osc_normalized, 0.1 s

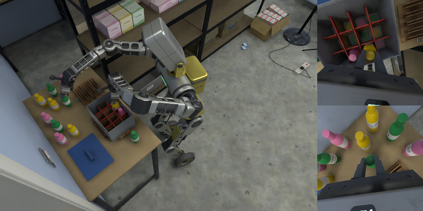R 706 -285 121, 52 -10 -85, -19 -98 0, 25. L 410 -86 158, 21 -4 -98, -19 -98 0, 25. Base. Camera 423 713 1295, -19 -49 -85, -92 38 -2

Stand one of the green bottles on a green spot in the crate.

[0.000, 0.000, 0.000, 0.000, 0.000, 0.000, 0.64, 0.000, 0.000, -0.056, 0.000, 0.000, 0.000, 0.63, 0.000, 0.000, 0.000]
